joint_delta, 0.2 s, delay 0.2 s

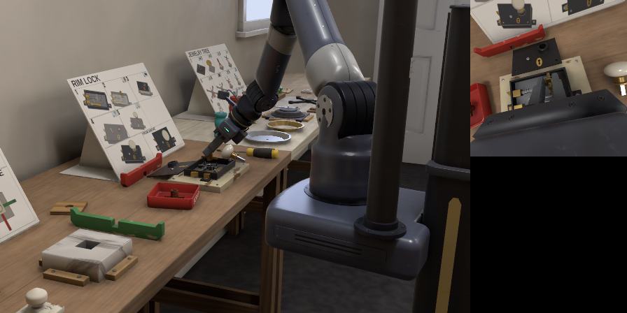R joints 39 51 95 83 30 56, 539 -243 828, 65 12 -75, 19 -98 1, 17. Torso joints 484. Base. Camera -315 1121 1266, 47 -84 -27, -87 -50 2

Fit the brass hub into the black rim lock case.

R503503500495507494484 B500500500
